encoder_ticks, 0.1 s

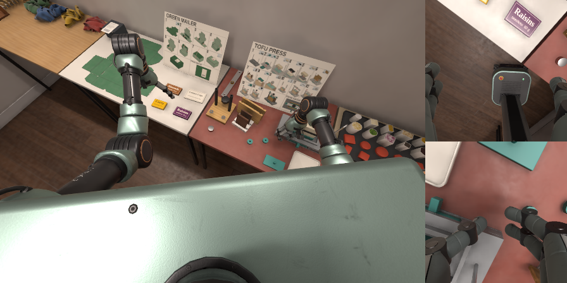R joints 4 29 82 34 -93 -88, 410 -409 92, -11 9 -99, 11 99 8, 21, tips 0 -20 145, 12 18 147, -12 18 146. L joints 37 -6 76 -5 -113 92, 590 193 266, 0 0 -100, 0 -100 0, 126, tips 0 75 145, 12 -74 147, -12 -74 147. Torso joints 945. Base. Camera 113 -8 832, 39 -4 -92, -11 -99 0
2095,2380,2980,2435,986,1048,21,0,-20,145,12,18,147,-12,18,146,2465,1981,2914,1989,765,3090,126,0,75,145,12,-74,147,-12,-74,147,945,0,0,2048

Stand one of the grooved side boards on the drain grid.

2185,2332,2939,2414,942,881,17,0,-19,145,12,17,147,-12,17,146,2465,1981,2914,1990,765,3090,126,0,75,145,12,-74,147,-12,-74,147,945,0,0,2048
